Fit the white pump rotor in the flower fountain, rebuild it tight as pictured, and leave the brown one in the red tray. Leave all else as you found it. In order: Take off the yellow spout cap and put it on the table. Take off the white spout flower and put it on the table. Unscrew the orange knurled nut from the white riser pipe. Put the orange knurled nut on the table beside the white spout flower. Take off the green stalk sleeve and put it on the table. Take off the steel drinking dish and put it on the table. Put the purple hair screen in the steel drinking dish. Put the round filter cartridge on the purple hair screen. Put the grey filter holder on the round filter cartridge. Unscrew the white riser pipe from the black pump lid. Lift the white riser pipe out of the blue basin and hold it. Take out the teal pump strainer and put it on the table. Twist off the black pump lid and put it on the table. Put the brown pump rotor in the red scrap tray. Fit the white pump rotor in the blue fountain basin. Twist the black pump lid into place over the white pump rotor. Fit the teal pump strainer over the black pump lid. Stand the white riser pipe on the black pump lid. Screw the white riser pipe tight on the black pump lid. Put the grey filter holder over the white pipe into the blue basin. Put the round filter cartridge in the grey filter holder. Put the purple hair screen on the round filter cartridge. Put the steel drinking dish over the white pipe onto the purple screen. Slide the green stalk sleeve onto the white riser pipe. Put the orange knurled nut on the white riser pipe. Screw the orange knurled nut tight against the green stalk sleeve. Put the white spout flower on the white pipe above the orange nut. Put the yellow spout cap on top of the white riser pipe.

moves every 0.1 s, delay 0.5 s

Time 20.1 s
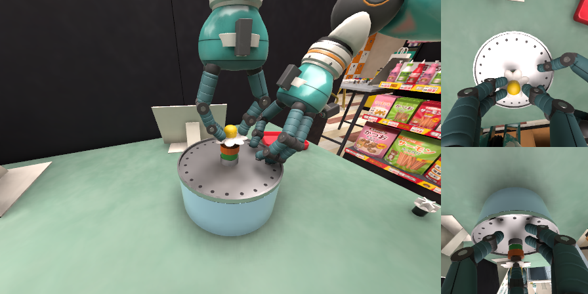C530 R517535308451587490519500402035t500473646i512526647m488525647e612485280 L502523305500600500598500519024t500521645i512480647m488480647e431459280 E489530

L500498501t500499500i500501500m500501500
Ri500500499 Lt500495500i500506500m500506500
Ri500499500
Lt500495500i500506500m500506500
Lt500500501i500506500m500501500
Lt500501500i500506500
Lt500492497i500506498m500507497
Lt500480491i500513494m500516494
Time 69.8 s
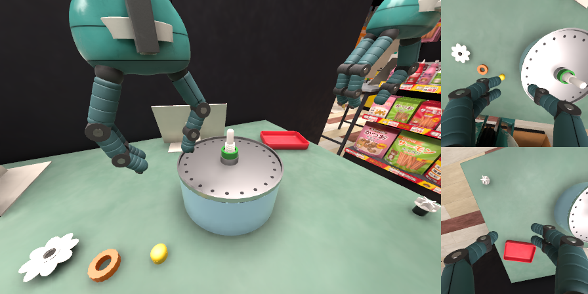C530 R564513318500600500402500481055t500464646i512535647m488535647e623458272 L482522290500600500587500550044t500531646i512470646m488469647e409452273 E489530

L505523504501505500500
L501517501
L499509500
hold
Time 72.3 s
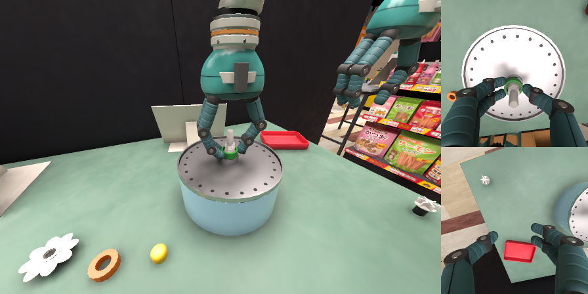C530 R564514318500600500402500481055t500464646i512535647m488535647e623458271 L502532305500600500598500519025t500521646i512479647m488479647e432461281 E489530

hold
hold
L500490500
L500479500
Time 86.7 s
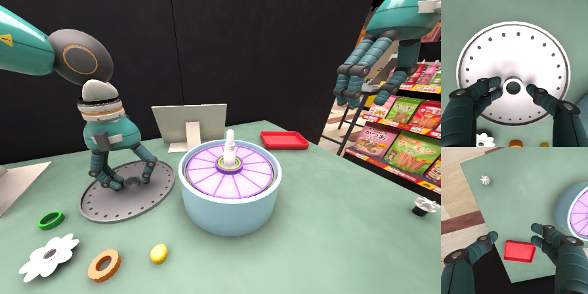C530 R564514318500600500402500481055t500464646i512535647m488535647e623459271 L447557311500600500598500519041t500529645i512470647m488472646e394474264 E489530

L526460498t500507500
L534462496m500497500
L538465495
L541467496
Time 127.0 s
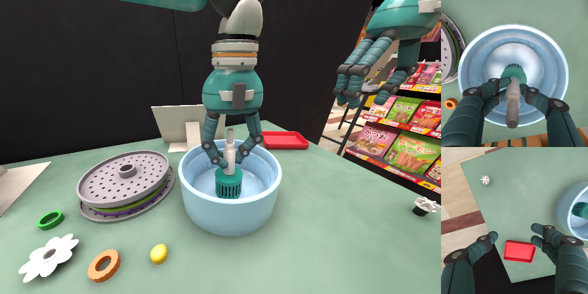C530 R564514318500600500402500481055t500464646i512535647m488535647e623458271 L502537305500600500597500523011t500515645i512487646m488486646e432473280 E489530

L499499499500445500500
L499499499500445500500
L499499499499445500500e499509499
L499498499499445499500
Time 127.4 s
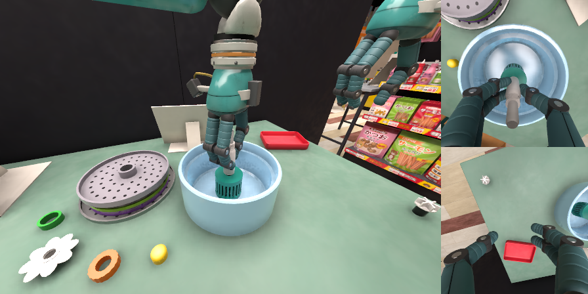C530 R564514318500600500402500481055t500464646i512535647m488535647e623458271 L502537306500600500548500588011t500515645i512487646m488486646e431474280 E489530

L500498499500445499500
L500497499500445500500
L500497499500447500500
L500497499500464500500
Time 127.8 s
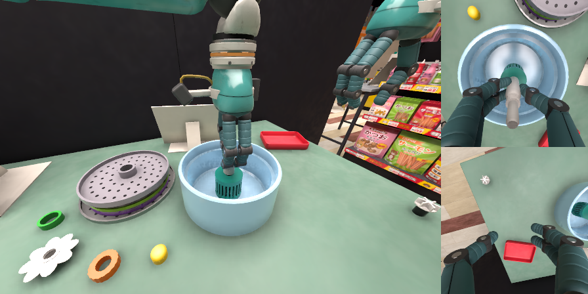C530 R564514318500600500402500481055t500464646i512535647m488535647e623458271 L502537305500600500466500594011t500515645i512487646m488486646e431476279 E489530

L500497499500486500500
hold
L500497500
L500500500500500500500
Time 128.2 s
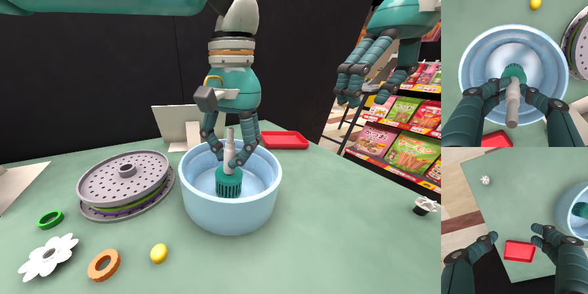C530 R564513318500600500402500481055t500464646i512535647m488535647e623458271 L501537305500600500407500537011t500515645i512487646m488486646e431480279 E489530

hold
hold
hold
Lt500477488i500518492m500518492
Lt500488495i500509497m500509497
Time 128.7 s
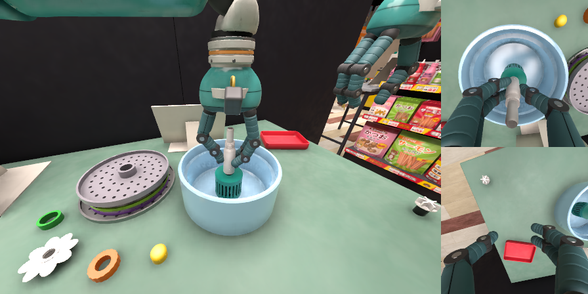C530 R564513318500600500402500481055t500464646i512535647m488535647e623458271 L501537305500600500400500506011t500515645i512487646m488486646e431481279 E489530

Lt500501500i500500501m500500501
Lt500502500i500498500m500498500
Lt500502500i500497500m500497500
Lt500503499i500496499m500496499
Lt500505500i500494500m500495500
Lt500504500m500495500
Lm500497500
L500499500500515500500m500499500
L501499500500537500500
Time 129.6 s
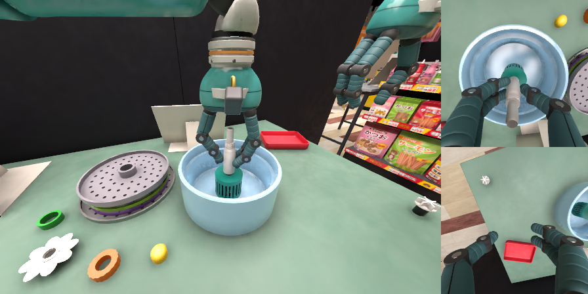C530 R564514318500600500402500481055t500464646i512535647m488535647e623458271 L501537305500600500400500506016t500517645i512485647m488484647e431481279 E489530

L501499501501551500500
L500500501501554500500
L500500500500555500500
L501500501500555500500
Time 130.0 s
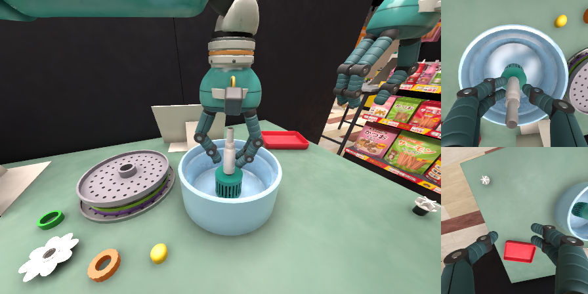C530 R564514318500600500402500481055t500464646i512535647m488535647e623458271 L501537305500600500400500506025t500522645i512479647m488479646e431481279 E489530

L501500501500555500500
L501500500500555500500
L501500500501555500500
L500500500501554500500
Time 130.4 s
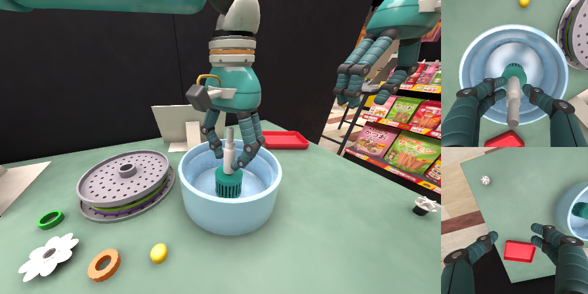C530 R564514318500600500402500481055t500464646i512535647m488535647e623458271 L502537305500600500426500568026t500522645i512479647m488479646e431478279 E489530

L500500499500555500500
L501500499500555500500
L501500499500555500500
L501500499501555500500
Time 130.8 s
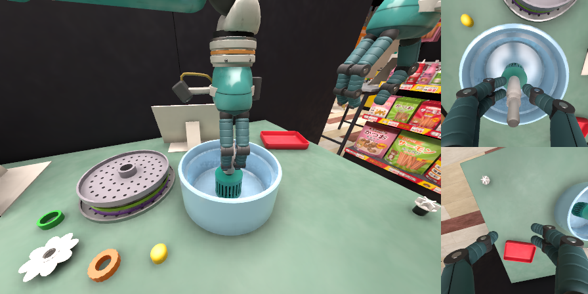C530 R564513318500600500402500481055t500464646i512535647m488535647e623458271 L502537305500600500502500600026t500522645i512479647m488479646e431476280 E489530

L500499500501555500500
L500499500500555500500
L500500499500555500500
L500501499500555500500
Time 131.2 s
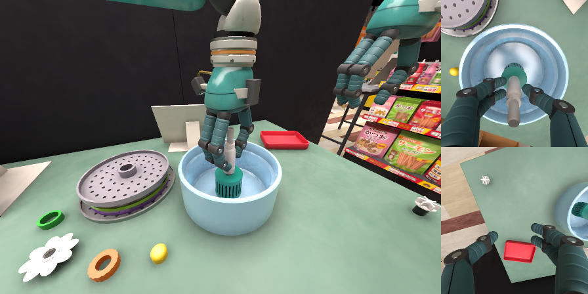C530 R564513318500600500402500481055t500464646i512535647m488535647e623458271 L502537305500600500576500566026t500522645i512479647m488479646e431474280 E489530

L499500499500554500500
L499500499501555500500
L499500500501555500500
L499499500500554500500i500501500
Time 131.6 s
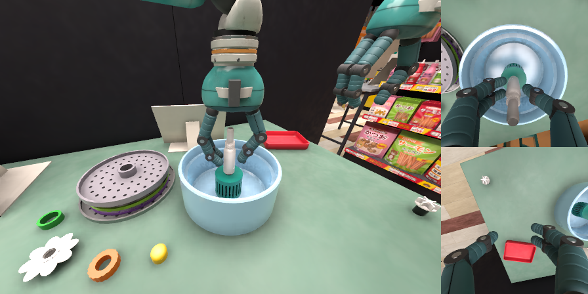C530 R564513318500600500402500481055t500464646i512535647m488535647e623458271 L502537305500600500599500488026t500522645i512479647m488479646e432472280 E489530

L500499500500540500500t500496500i500505500m500505500
L500500500500518500500
Lt500496500i500505500
L500500500500500500500t500496500i500506500m500505500
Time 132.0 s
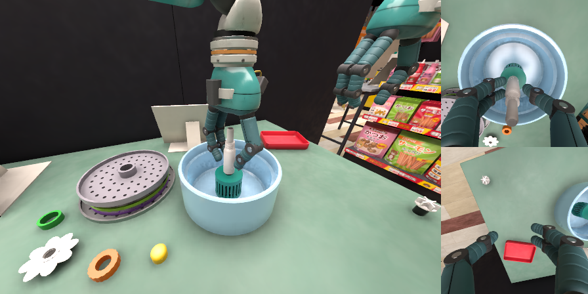C530 R564513318500600500402500481055t500464646i512535647m488535647e623458271 L502537305500600500557500418026t500522645i512479647m488479646e431471280 E489530

Lt500496500i500506500m500505500
Lt500496500i500501500m500501500
Lt500495498i500505498m500504498
Lt500485493i500513494m500512495
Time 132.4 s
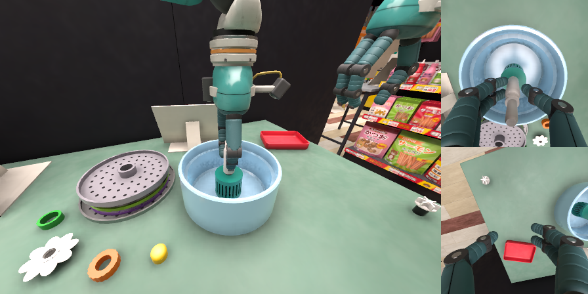C530 R564513318500600500402500481055t500464646i512535647m488535647e623458271 L502537305500600500503500400020t500519645i512482647m488482646e431470280 E489530

L500501500t500477487i500521490m500520491
Lt500476487i500521490m500520491
L500500500500486500500i500521491
L501499500500463500500m500520492
L501499500500449500500
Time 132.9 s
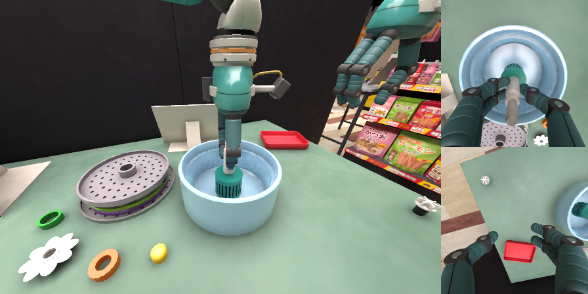C530 R564513318500600500402500481055t500464646i512535647m488535647e623458271 L502536305500600500503500400014t500516645i512485647m488484647e431470280 E489530

L501499501500445500500
L500499501499445500500
L500500500499446500500
L500500500500445500500
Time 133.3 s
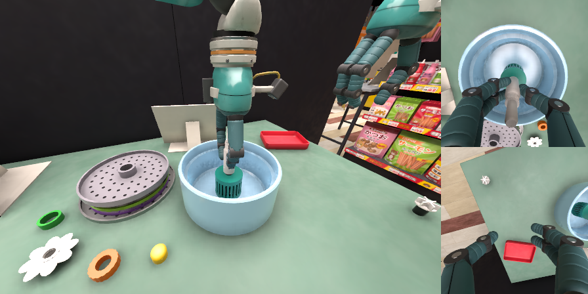C530 R564513318500600500402500481055t500464646i512535647m488535647e623458271 L502537305500600500520500402011t500514644i512486646m488486646e431470280 E489530

L500500500500445500500
L500500500500445500500
L500500500500445500500
L499499500500445499500
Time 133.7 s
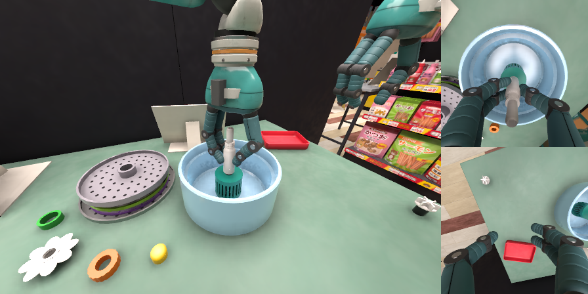C530 R564513318500600500402500481055t500464646i512535647m488535647e623458271 L502537305500600500586500449011t500514644i512487646m488486646e432471280 E489530

L499499500500445499500
L499500500500445500500
L500500500500445500500
L500500499500445500500
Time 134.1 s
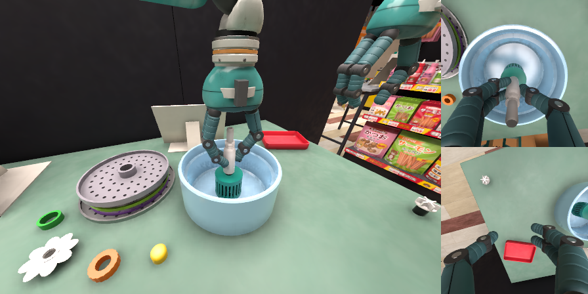C530 R564513318500600500402500481055t500464646i512535647m488535647e623458271 L502537305499600500596500529011t500514644i512487646m488486646e432472280 E489530

L499499499500446499500
L499500499500445499500
L500500499499445500500
L500499499499445500500
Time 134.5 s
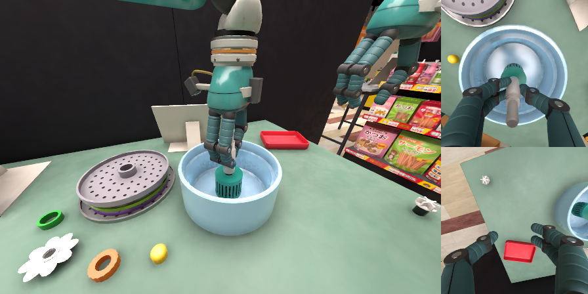C530 R564513318500600500402500481055t500464646i512535647m488535647e623458271 L502537306500600500542500591011t500514644i512487646m488486646e432474280 E489530

L500499499500445500500e499509499
L500498499500445500500
L500498499500445500500
L500497499500460500500
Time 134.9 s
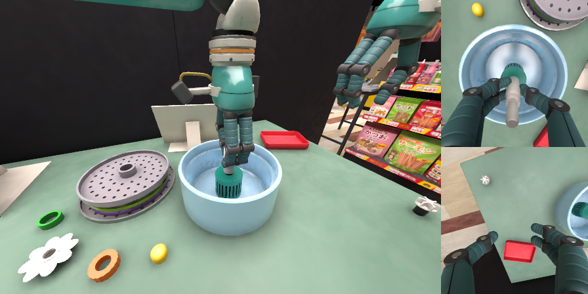C530 R564513318500600500402500481055t500464646i512535647m488535647e623458271 L502536305500600500460500592011t500515644i512487646m488486646e431476280 E489530

L500498499500483500500
L501498500500496500500
hold
L500500500
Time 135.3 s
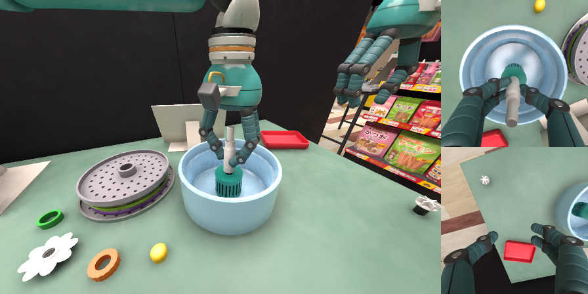C530 R564513318500600500402500481055t500464646i512535647m488535647e623458272 L501536305500600499405500532011t500515644i512487646m488486646e431479279 E489530

hold
hold
hold
hold
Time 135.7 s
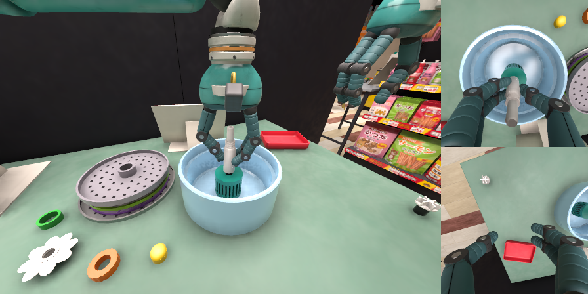C530 R564513318500600500402500481055t500464646i512535647m488535647e623458271 L501536305500600500400500506011t500515644i512487646m488486646e431480279 E489530

Lt500486495i500511496m500511496
Lt500499500i500501500m500501500
Lt500501500i500499500m500499500
Lt500502500i500497500m500497500
Lt500503499i500497499m500497499
Lt500505500i500494500m500495500
Lt500505500i500494500m500495500
Lt500503500i500496500
L500500500500510500500t500501500m500498500
L500500500501532500500
L501500501501549500500
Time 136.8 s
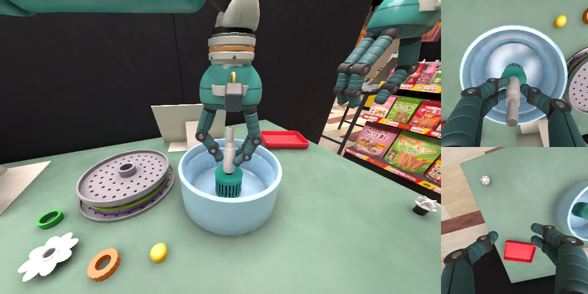C530 R564513318500600500402500481055t500464646i512535647m488535647e623458272 L501536305500600500400500506017t500518645i512484647m488483647e431480279 E489530

L501500501500555500500
L500500501500555500500
L500500501500555500500
L501500500500555500500
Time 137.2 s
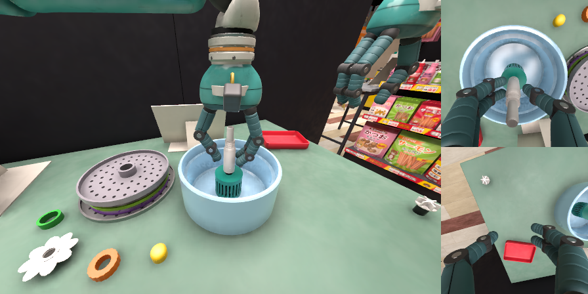C530 R564513318500600500402500481055t500464646i512535647m488535647e623458272 L501536305500600500401500512026t500522645i512479647m488479647e431480279 E489530

L501500499500554500500
L501499500501555500500
L501499500501555500500
L500500499500555500500
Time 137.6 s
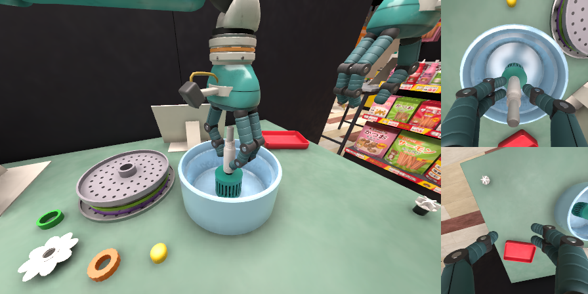C530 R564513318500600500402500481055t500464646i512535647m488535647e623458272 L502536306500600500439500579026t500522645i512479647m488479647e431477280 E489530

L500500499500555500500
L501500500501555500500
L501500500501555500500
L500500499500554500500
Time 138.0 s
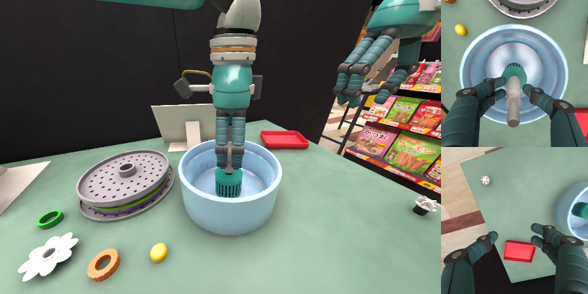C530 R564513318500600500402500481055t500464646i512535647m488535647e623458272 L502536306500600500518500598026t500522645i512479647m488479647e431475280 E489530

L500500499500555500500
L500500499500555500500
L500500499500555500500
L500500499501555500500
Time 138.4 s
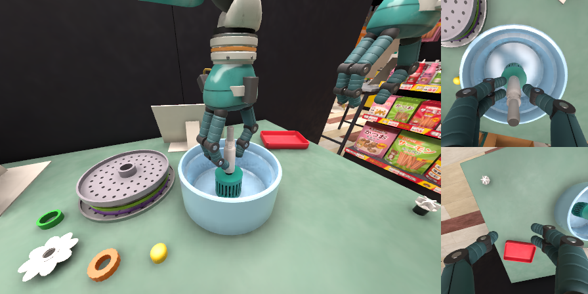C530 R564513318500600500402500481055t500464646i512535647m488535647e623458272 L502536305500600500586500552026t500522645i512479647m488479647e431473280 E489530

L499500500501554500500
L499500500500555500500
L499500500500555500500
L499500500500544500500t500496500i500505500m500505500
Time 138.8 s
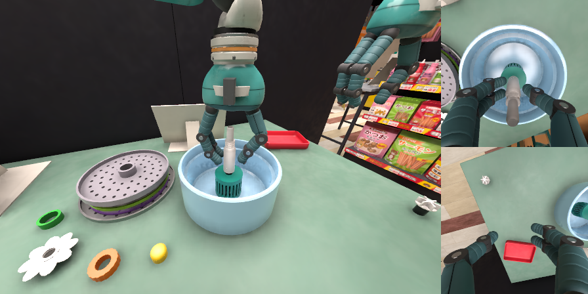C530 R564513318500600500402500481055t500464646i512535647m488535647e623458272 L502536305500600500596500471026t500522645i512479647m488479647e431471281 E489530

L500500500500522500500
L500500500500506500500i500505500m500505500
Lt500496500i500505500m500505500
Li500505500m500505500
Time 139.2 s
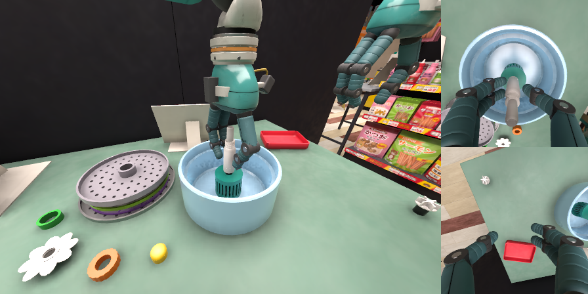C530 R564513318500600500402500481055t500464646i512535647m488535647e623458272 L502536305500600500542500409026t500522645i512479647m488479647e431470281 E489530

Lt500496501i500501500m500501500
Lt500497499i500503499m500504499
Lt500487494i500511495m500511495
Lt500479489i500519492m500519492
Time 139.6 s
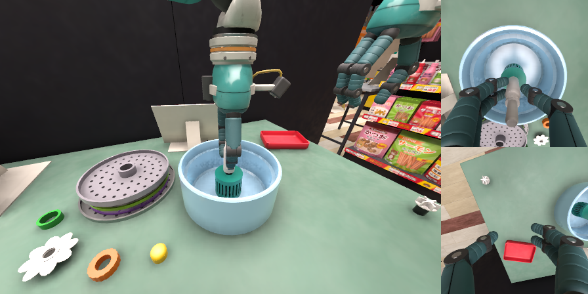C530 R564513318500600500402500481055t500464646i512535647m488535647e623458272 L502536305500600500503500400019t500519645i512483647m488483647e431470281 E489530

Lt500477487i500521490m500521490
L500499500500490500500t500477488i500520491
L501499500500468500500m500520491
L501499500500451500500
L501499500500445500500
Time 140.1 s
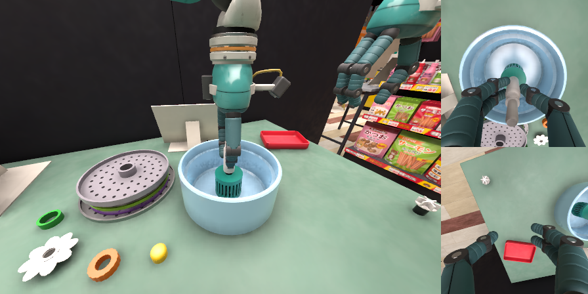C530 R564513318500600500402500481055t500464646i512535647m488535647e623458272 L502536305500600500503500400014t500515645i512485647m488485647e431470281 E489530

L500499501500445500500
L500499501500446500500
L500499500499445500500
L500499500499445500500
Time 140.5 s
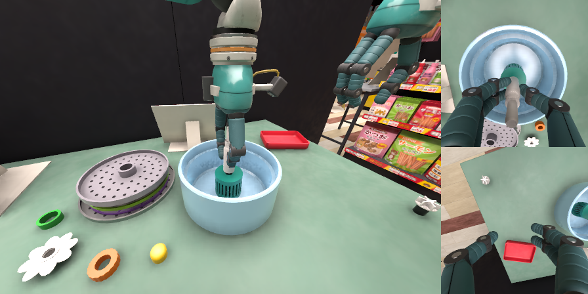C530 R564513318500600500402500481055t500464646i512535647m488535647e623458272 L502536305500600500525500403011t500514644i512487646m488486646e431470281 E489530

L500499500500445500500
L500499500500445500500
L499499500500445500500
L499499500500445500500
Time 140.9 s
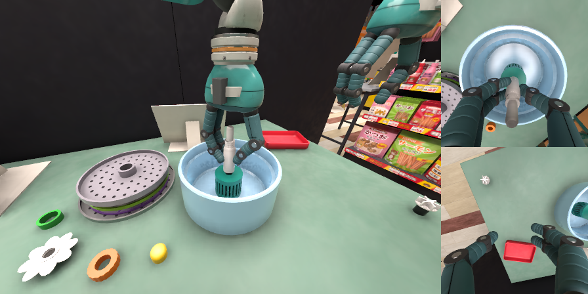C530 R564513318500600500402500481055t500464646i512535647m488535647e623458271 L502536305500600500589500454011t500514644i512487646m488486646e432471281 E489530

L499499500500445500500
L499499499500445500500
L500499499500446499500
L500499499500446499500
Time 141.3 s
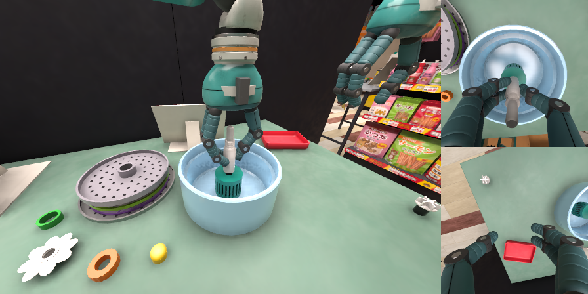C530 R564513318500600500402500481055t500464646i512535647m488535647e623458271 L502536305500600500594500535011t500514644i512487646m488486646e432472280 E489530

L500499499500445500500
L500499499499445500500
L500499499500445500500
L500499499500445500500
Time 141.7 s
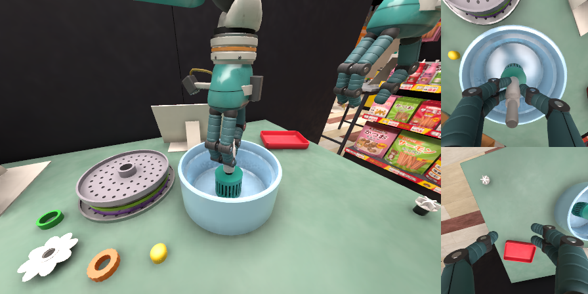C530 R564513318500600500402500481055t500464646i512535647m488535647e623458271 L502536306500600500536500593011t500515644i512487646m488486646e431474280 E489530

L500498499500445499500e499509499
L500497499500445499500
L500497499500456500500
L500499500500478500500
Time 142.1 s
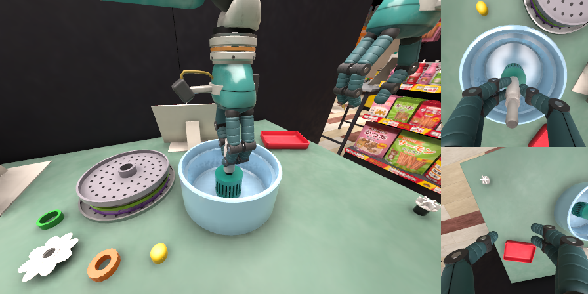C530 R564513318500600500402500481055t500464646i512535647m488535647e623458271 L502536306500600500455500589011t500514644i512487646m488486646e431475280 E489530

hold
L500500500500499500500
L500500500
hold
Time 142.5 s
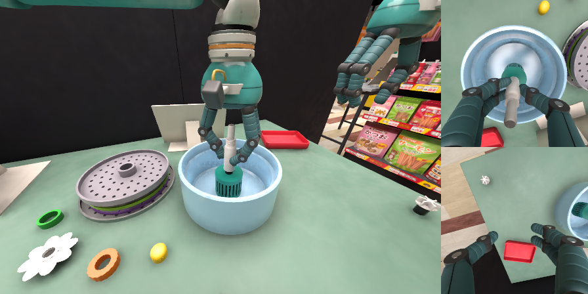C530 R564513318500600500402500481055t500464646i512535647m488535647e623458272 L502535305500600500403500526011t500514644i512487646m488486646e431479280 E489530

L500496500
L500486500
R497497500t500493500i500507500m500507500 L496478500500508500500
R492491498t500492500i500508500m500508500 L490477498500523500500
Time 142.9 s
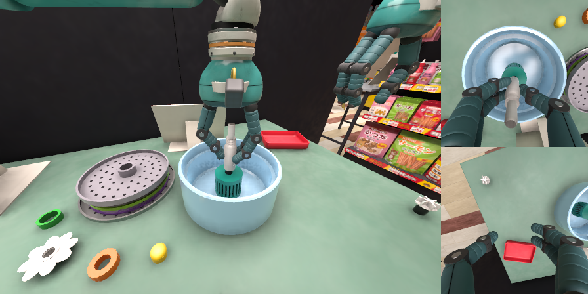C530 R564513318500600500402500481055t500464646i512535647m488535647e623458272 L502535305500600500400500506011t500514644i512487646m488486646e431479279 E489530

R481492496 L481480496500537500500
R465499493 L469483494500547501500
R454506491 L459486492500552501500
R450511491 L455488492500554500500
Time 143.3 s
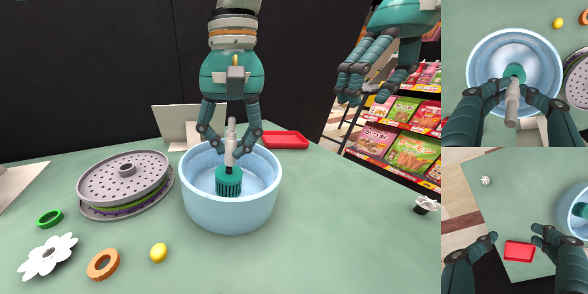C530 R564513318500600500402500481055t500463646i512535647m488536647e623458272 L502531305500600500400500508011t500514644i512487646m488486646e431477280 E489530

R449514490 L454489491500555500500
R450516489 L453490490500555501500
R450518490500500500500 L452491490500554501500
R450519490e458514523 L452491491499555501500
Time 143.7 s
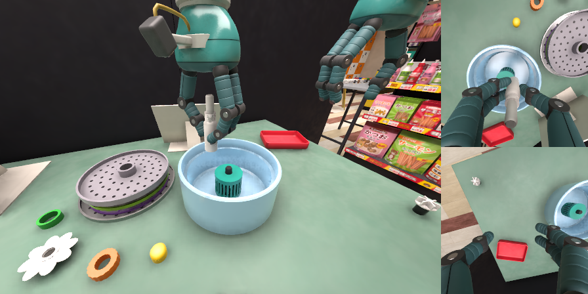C530 R553511315500600500402500481070t500456646i512543647m488543647e619460277 L491522303500600500422500563011t500514644i512487646m488486646e422472279 E489530

R451520491 L453492491500555501500
R452523491500500500500 L455493491500554500500
R458526491 L458494492500553501500
R470529494 L465494493500550501500
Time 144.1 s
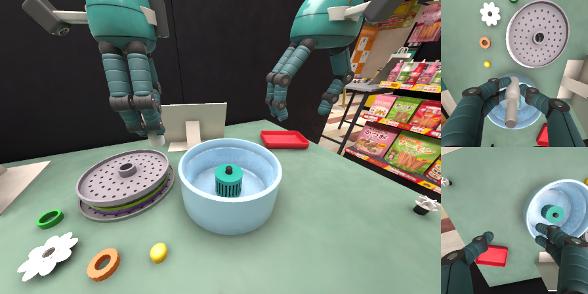C530 R530518311500600500402500481070t500456646i512543647m488543647e604468290 L470518299500600501494499600011t500514644i512487646m488486646e403468271 E489530

R483529497 L474496495499542501500
R493525498 L486498497500531501500
R499517499 L494499499500519500500
L498499500500508500500
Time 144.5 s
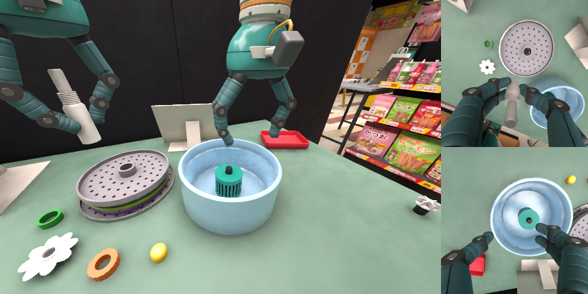C530 R509528306501600500402501481070t500456646i512543647m488543647e584475299 L449514295501600500570499572011t500514644i512487646m488486646e386465259 E489530

R500502500
hold
hold
R501508501t500501500i500499500m500499500
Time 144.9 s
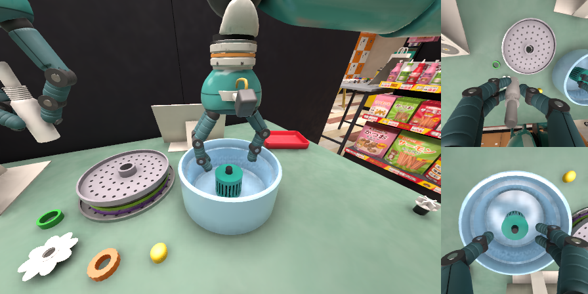C530 R502539305501600500402501481070t500456646i512543647m488543647e576483300 L440513293500600500597500523011t500514644i512487646m488486646e379464251 E489530

R501517501t500506500i500496500m500495500
R500518500t500502500i500499500m500498500
R500512500t500507499i500494499m500494499
R500506500t500499500i500499500m500499500 L500500500
Rt500499500m500501500
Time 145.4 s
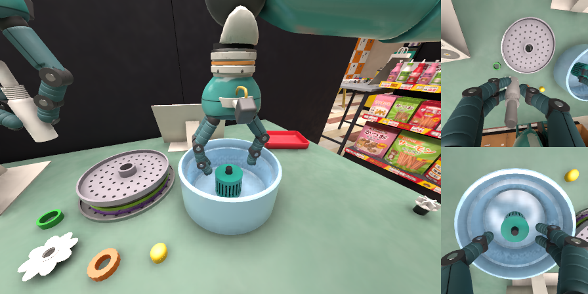C530 R502540305500600500402500481070t500456646i512543647m488543647e576484300 L439513293500600500598500519011t500514644i512487646m488486646e378464250 E489530

hold
Rt500505500i500496500m500496500
Rt500505500i500495500
Rt500505500i500495500m500495500
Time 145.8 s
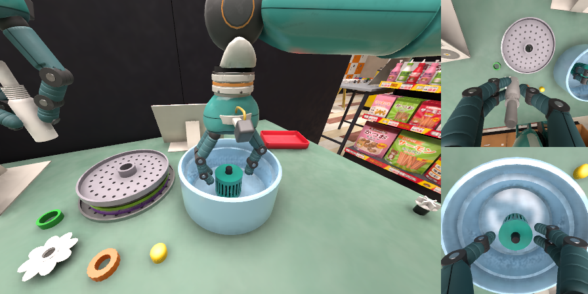C530 R502547305500600500402500481063t500460645i512540647m488540646e576487299 L439513293500600500598500520011t500514644i512487646m488486646e378464250 E489530

Rt500505500i500495500m500495500
Rt500505500i500495500m500495500
Rt500505500i500495500m500495500
Rt500502500i500498500m500499500
